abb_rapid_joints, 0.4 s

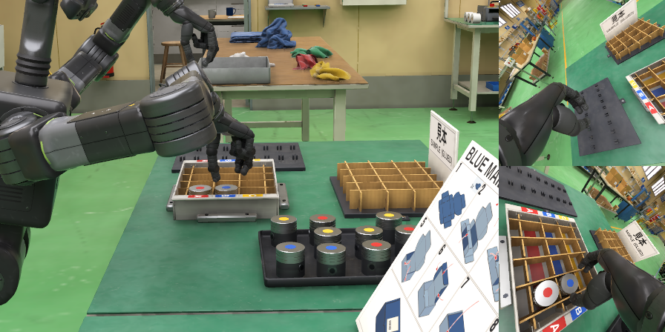R joints 121 40 -92 125 -105 66 -123, 452 -45 77, 2 1 -100, 82 57 2, 53, tips 15 13 124, 24 81 125, 6 81 126, -10 43 57, -22 42 52. L joints 131 69 -69 109 92 -103 39, 441 335 257, 0 0 -100, -100 1 0, 13, tips 15 -32 124, 23 -61 125, 6 -61 125, -10 -40 65, -21 -39 60. Torso joints 148. Base. Camera 233 -1532 486, 17 95 -26, 98 -18 -2
T_ROB_R: MoveAbsJ [120.8,40.3,-92.3,125.3,-104.5,66.4,-123.0], vmax, fine, tool0;
T_ROB_R: g_MoveTo 52.8;
T_ROB_R: Set_thumb [14.5,13.0,124.5];
T_ROB_R: Set_index [23.9,80.9,125.5];
T_ROB_R: Set_middle [5.9,80.7,125.7];
T_ROB_R: Set_ring [-10.5,42.6,56.8];
T_ROB_R: Set_little [-22.2,41.9,52.2];
T_ROB_L: MoveAbsJ [131.0,69.3,-69.1,109.3,91.8,-102.8,39.3], vmax, fine, tool0;
T_ROB_L: g_MoveTo 13.4;
T_ROB_L: Set_thumb [14.7,-32.4,124.4];
T_ROB_L: Set_index [23.3,-60.5,125.1];
T_ROB_L: Set_middle [6.2,-61.1,125.3];
T_ROB_L: Set_ring [-9.6,-40.2,65.5];
T_ROB_L: Set_little [-21.2,-39.0,59.8];
Set_torso [148.3];
Set_base [0.0,0.0,0.0];

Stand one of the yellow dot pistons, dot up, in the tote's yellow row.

T_ROB_R: MoveAbsJ [123.1,44.6,-93.6,116.5,-102.1,68.9,-126.0], vmax, fine, tool0;
T_ROB_R: g_MoveTo 58.7;
T_ROB_R: Set_thumb [14.6,9.9,124.4];
T_ROB_R: Set_index [23.8,83.8,125.4];
T_ROB_R: Set_middle [5.9,83.5,125.6];
T_ROB_R: Set_ring [-10.4,40.2,64.7];
T_ROB_R: Set_little [-21.3,39.8,58.2];
T_ROB_L: MoveAbsJ [130.9,69.3,-69.2,109.3,91.8,-102.7,39.3], vmax, fine, tool0;
T_ROB_L: Set_thumb [14.8,-33.1,124.4];
T_ROB_L: Set_index [23.2,-60.5,125.0];
T_ROB_L: Set_middle [6.2,-61.2,125.4];
T_ROB_L: Set_ring [-9.6,-40.3,66.4];
T_ROB_L: Set_little [-20.8,-38.7,59.2];
